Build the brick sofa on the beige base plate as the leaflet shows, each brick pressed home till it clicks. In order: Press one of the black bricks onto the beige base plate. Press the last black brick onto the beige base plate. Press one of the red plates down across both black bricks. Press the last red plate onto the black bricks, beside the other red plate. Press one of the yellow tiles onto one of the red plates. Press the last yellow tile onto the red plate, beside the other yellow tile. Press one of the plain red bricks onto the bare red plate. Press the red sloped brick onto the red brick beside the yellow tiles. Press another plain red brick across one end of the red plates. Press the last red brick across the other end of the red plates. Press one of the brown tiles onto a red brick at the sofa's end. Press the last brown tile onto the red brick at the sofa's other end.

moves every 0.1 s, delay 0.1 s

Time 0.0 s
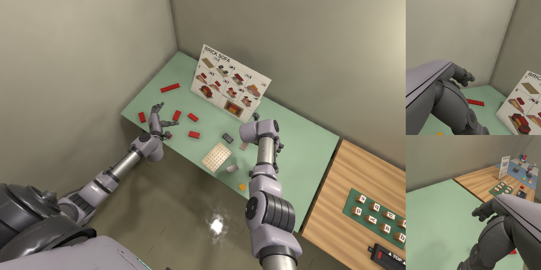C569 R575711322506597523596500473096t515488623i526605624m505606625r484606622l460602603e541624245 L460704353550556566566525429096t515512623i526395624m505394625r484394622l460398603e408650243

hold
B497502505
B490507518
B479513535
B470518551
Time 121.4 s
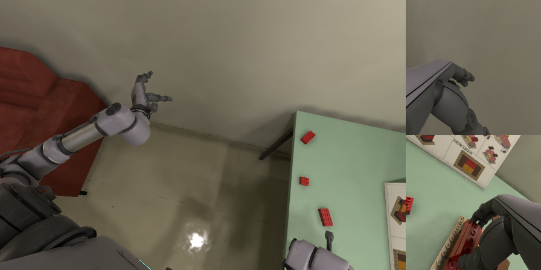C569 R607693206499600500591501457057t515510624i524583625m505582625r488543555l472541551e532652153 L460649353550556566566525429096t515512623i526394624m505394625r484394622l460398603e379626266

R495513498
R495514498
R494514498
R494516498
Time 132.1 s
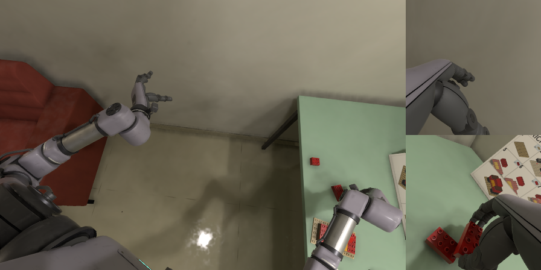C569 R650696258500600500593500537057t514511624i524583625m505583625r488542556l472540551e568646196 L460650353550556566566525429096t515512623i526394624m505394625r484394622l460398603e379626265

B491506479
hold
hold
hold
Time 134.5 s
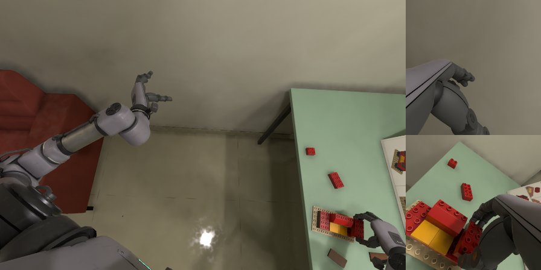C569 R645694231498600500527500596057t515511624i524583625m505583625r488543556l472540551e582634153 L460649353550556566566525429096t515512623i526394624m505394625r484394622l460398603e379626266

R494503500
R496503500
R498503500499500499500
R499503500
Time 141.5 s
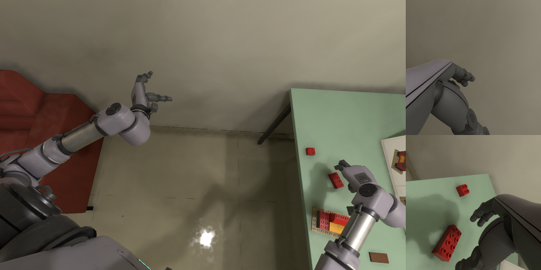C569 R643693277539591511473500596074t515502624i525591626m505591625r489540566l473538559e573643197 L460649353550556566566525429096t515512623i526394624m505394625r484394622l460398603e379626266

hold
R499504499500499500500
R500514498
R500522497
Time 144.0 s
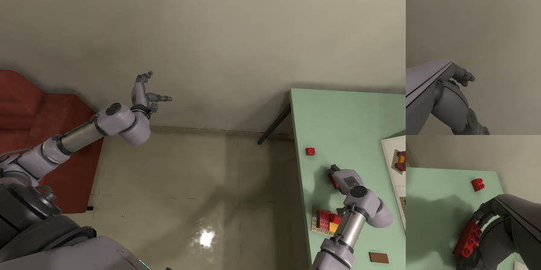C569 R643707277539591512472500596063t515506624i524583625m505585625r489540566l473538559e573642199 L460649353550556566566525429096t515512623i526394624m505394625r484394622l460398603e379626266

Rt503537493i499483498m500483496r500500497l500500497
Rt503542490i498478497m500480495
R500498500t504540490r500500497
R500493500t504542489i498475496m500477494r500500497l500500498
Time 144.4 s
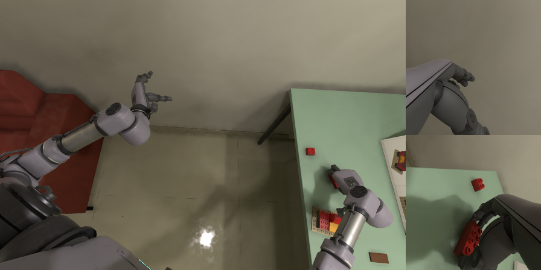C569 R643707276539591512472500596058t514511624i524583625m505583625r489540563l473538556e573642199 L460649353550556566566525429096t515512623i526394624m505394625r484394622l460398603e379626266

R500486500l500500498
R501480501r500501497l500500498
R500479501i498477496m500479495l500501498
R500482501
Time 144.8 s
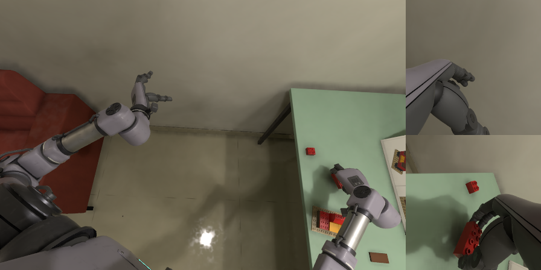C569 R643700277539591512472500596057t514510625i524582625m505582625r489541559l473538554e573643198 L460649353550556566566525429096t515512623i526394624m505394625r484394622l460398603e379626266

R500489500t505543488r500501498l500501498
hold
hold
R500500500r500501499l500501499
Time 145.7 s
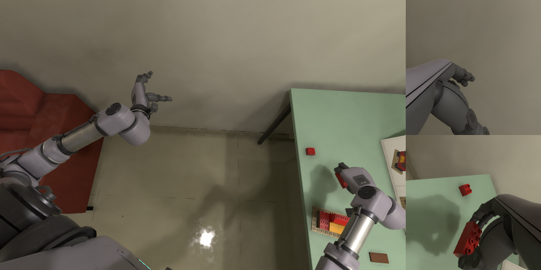C569 R643694276539591511472500596057t514510624i524582625m505582625r488543556l472540551e573643195 L460649353550556566566525429096t515512623i526394624m505394625r484394622l460398603e379626266

R474469464500515501500
R466479453500520501500t506543489
R462490447500523501500
R461504446500523501500
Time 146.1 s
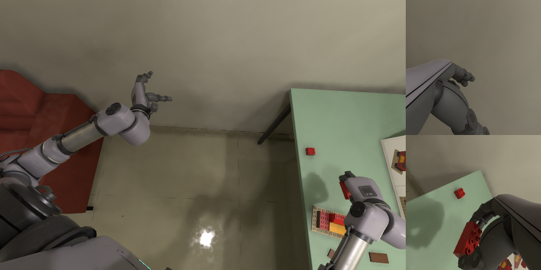C569 R633681262541591503493500600057t514510624i524582625m505582625r488543556l472540551e564649178 L460649353550556566566525429096t515512623i526394624m505394625r484394622l460398603e379626266

R466516452500521501500
R473527462500517501500
R482531476500511501500
R492527488
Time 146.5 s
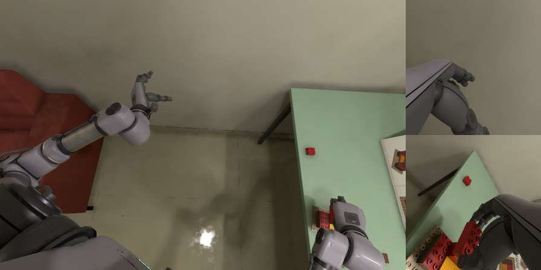C569 R619687242539592492522499597057t515510625i524582625m505582625r488543556l472540551e547652159 L459649353550556566566525429096t515512623i526394624m505394625r484394622l460398603e379626266

R498518497
R500509500
hold
hold
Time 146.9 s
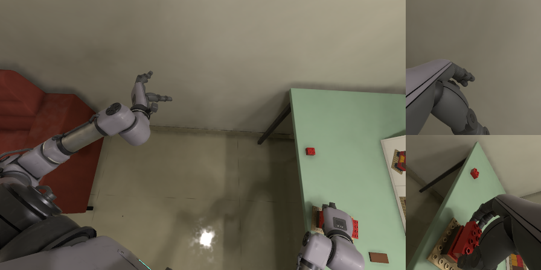C569 R617695238538592490527499596057t515510625i524582625m505582625r488543556l472540551e542652158 L460649353550556566566525429096t515512623i526394624m505394625r484394622l460398603e379626266

hold
R502501500499500500500
R504502500499499499500
R505503499499499499500
R504503499
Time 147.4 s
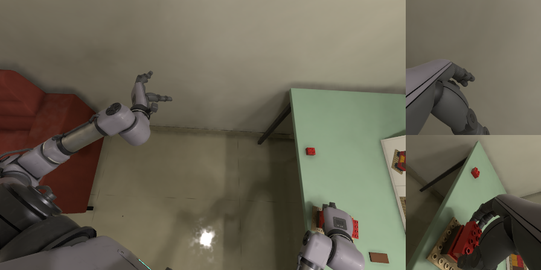C569 R618695238538592490526500597057t515510625i524582625m505582625r488543556l472540551e543652158 L460649353550556566566525429096t515512623i526394624m505394625r484394622l460398603e379626266

R502503500
R501503500
R500503500
R500503500
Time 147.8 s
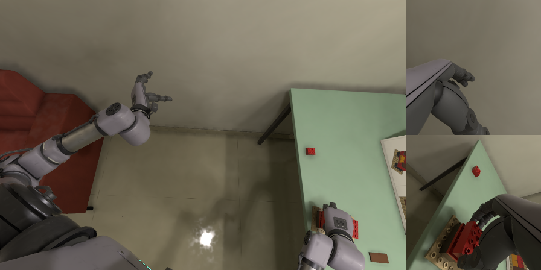C569 R619697238539592489526501597057t515510625i524582625m505582625r488543556l472540551e544652158 L460649353550556566566525429096t515512623i526394624m505394625r484394622l460398603e379626266

R499503500
R499502500
hold
R500501499
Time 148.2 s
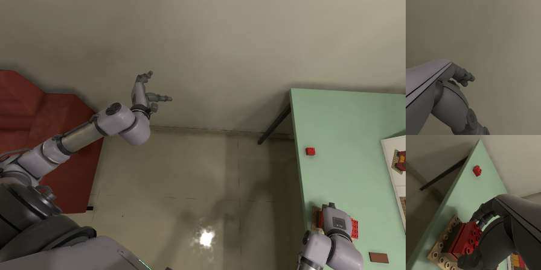C569 R619698238539592489526501597057t515510625i524582625m505582625r488543556l472540551e543653159 L460649353550556566566525429096t515512623i526394624m505394625r484394622l460398603e379626266

hold
hold
R499504499
R498508498
R497511498
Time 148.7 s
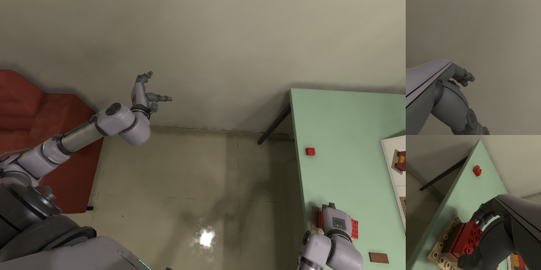C569 R619698238539591489525500597057t515510625i524582625m505582625r488543556l472540551e543652158 L460649353550556566566525429096t515512623i526394624m505394625r484394622l460398603e379626266

R496514497
R496515496t504543488
R495515496499499501500
R495517496
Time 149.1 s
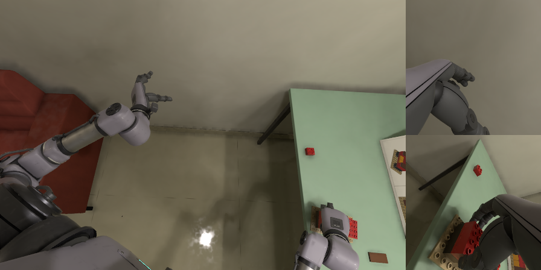C569 R618699238540591490526499597057t513510624i524582625m505582625r488543556l472540551e541653158 L460650353550556566566525429096t515512623i526394624m505394625r484394622l460398603e379626266

R494518495
R494518495
hold
hold
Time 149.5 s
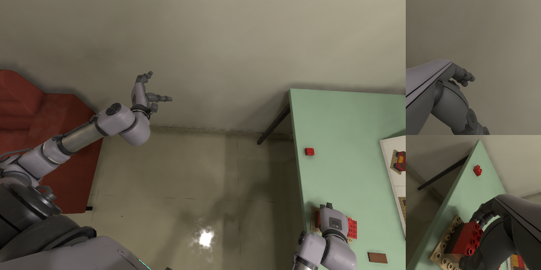C568 R618700238541591490526499597057t512509624i524581625m505582625r488543556l472540551e540653158 L460650353550556566566525429096t515512623i526394624m505394625r484394622l460398603e379626266

R497509497499500501500t504534494i499483498m500484497
R499502499500500500500t501512500i500494500m500495500
R500501500t500499500i500501500m500499500
Rm500500499
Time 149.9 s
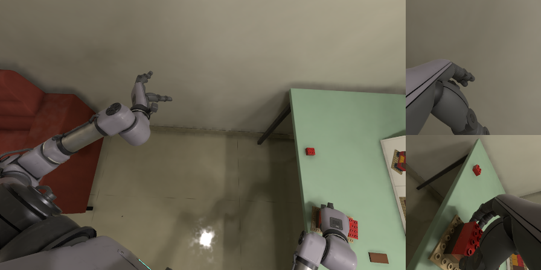C569 R618699238541591490527498596059t512508624i524582625m505582625r488543556l472540551e541653159 L460649353550556566566525429096t515512623i526394624m505394625r484394622l460398603e379626266

Rt501500500i500501500m500501500
Rt501500500i500501500m500501500
Rt500498500i500503500m500503500
Rt501494500i501507500m500507500r500499503l500499502
Rt502493500i501509500m500509500r500499505l500498505
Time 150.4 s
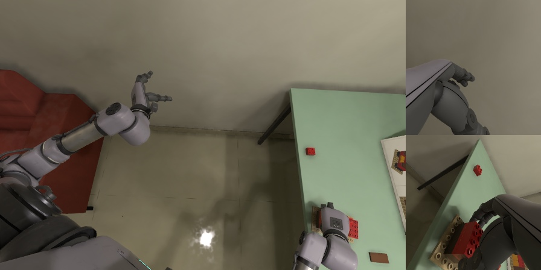C569 R618700238541591490526499597063t512506624i524584625m505585625r488543556l472540551e541653159 L460649353550556566566525429096t515512623i526394624m505394625r484394622l460398603e379626266

R500493500t502497500i500505500m500506500r500499505l501498506
R500483500i500501500m500501500r500499506
R500479500t501502500r500499505l500500503
R500480500i500499500l500500502
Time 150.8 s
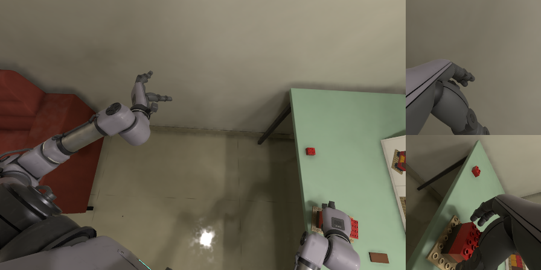C569 R618696238541591490526499597076t514501624i525592625m505592625r489541562l473538557e542653158 L460649353550556566566525429096t515512623i526394624m505394625r484394622l460398603e379626266

R500487500
R500495500
Rr500500501
hold
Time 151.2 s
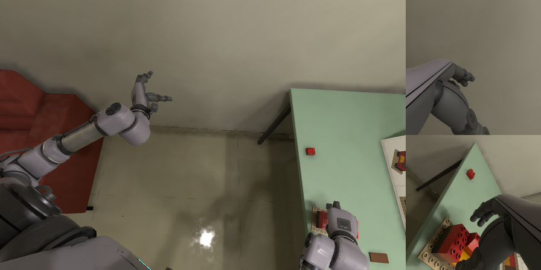C569 R618691238541591490526499597074t515502624i525591625m505591625r489540565l473538559e543652157 L460649353550556566566525429096t515512623i526394624m505394625r484394622l460398603e379626266

hold
Ri500501500m500498500
Rt500496501i500505501m500486497
Rt500491500i501509500m500465482
Rt500488499i501511499m500459463
Rt501490499i501508499m500470460
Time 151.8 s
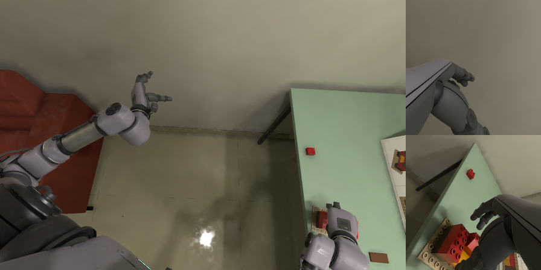C569 R618691238541591490526499597072t515498624i525597626m505574620r489540566l473538559e543652157 L460649353550556566566525429096t515512623i526394624m505394625r484394622l460398603e379626266

Rt500493499m500487473
hold
Rm500498493
Rm500500494
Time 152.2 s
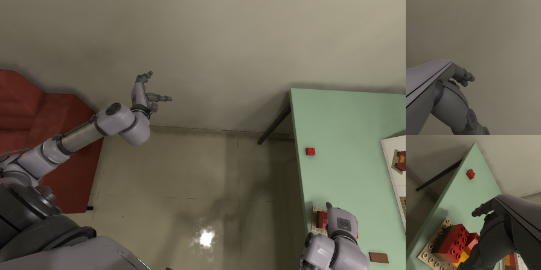C569 R618691238541591490526499597072t515488623i526605625m505544580r489540566l473538559e543652157 L460649353550556566566525429096t515512623i526394624m505394625r484394622l460398603e379626266

R502498495500502500500t500504501i500497501m500500496
R504495488501506501500t500507502i499493501
R508495475502511501500t500510501i499490501
R511498461502517501500t500511501i499490500
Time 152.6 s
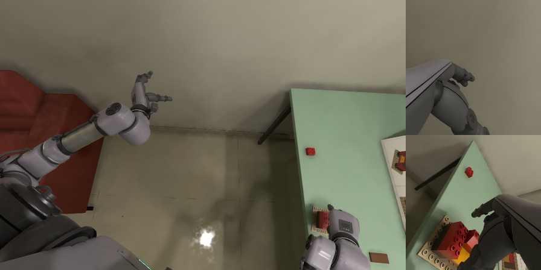C568 R619690236540591489530498596066t515491624i525601626m505543574r489540566l473538559e544651155 L460649353550556566566525429096t515512623i526394624m505394625r484394622l460398603e379626266

R513502452503521501500t500511498i499491497
R515506448504523501500t500510493i499490493
R514511454503521501500t500510489i499490489
R512515462503518501500t500510486i499491487
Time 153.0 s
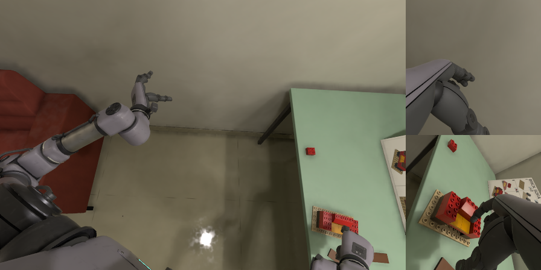C569 R624690217534592483555495583045t515506623i524587623m505543574r489540566l473538559e550643138 L460649353550556566565525429096t515512623i526394624m505394625r484394622l460398603e379626266

R507517475502512500500t500510490i499491491
R503516487501506500500t500503500i500497500m500500499r500500499
R500511496500503500500t501511499i499490497m500500497r500500497l500500498
R500504500t500500498i500499498m500500501r500499500l500500501
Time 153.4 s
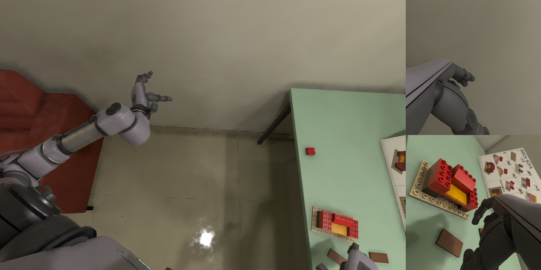C569 R628697205530593480570493571028t515517610i523575611m505543574r489540566l473538559e552638131 L460650353550556566566525429096t515512623i526394624m505394625r484394622l460398603e379626266

Rm500500501r500500501l500500501
Rt499497498
R500500500i500501500
Rt500501500
